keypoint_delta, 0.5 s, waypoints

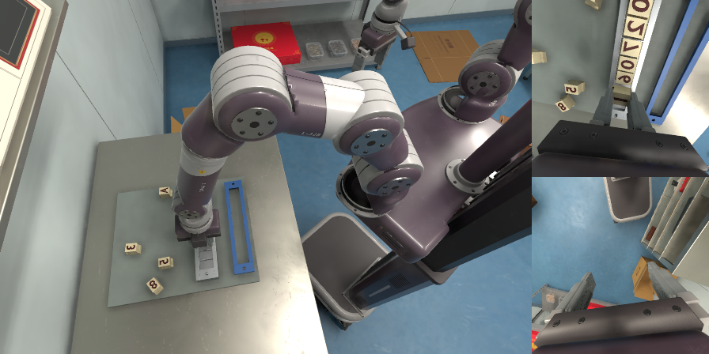R 302 577 708, 0 100 0, -76 0 -64, 94. L -149 728 240, -7 100 -4, 98 8 17, 27. Base. Camera 806, 1 86 51, 100 -1 0

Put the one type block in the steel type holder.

R499500500 L500529500474497495528502505
